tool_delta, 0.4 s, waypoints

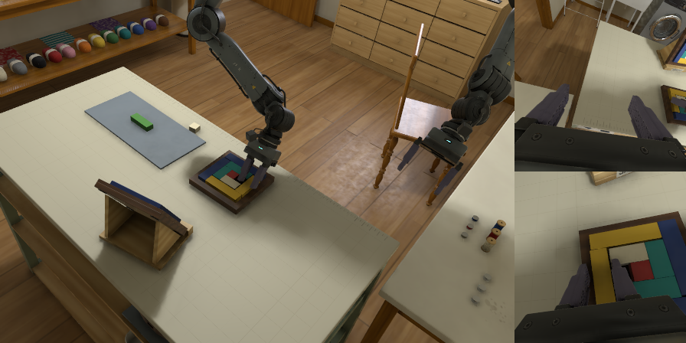R 60 885 910, -37 79 -49, -79 0 61, 36. L 475 687 760, -54 64 -54, -77 -13 62, 94. Base. Camera 939, 7 68 73, 100 -10 0

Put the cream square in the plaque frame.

R510559453502486498511 L500500500 B500500500
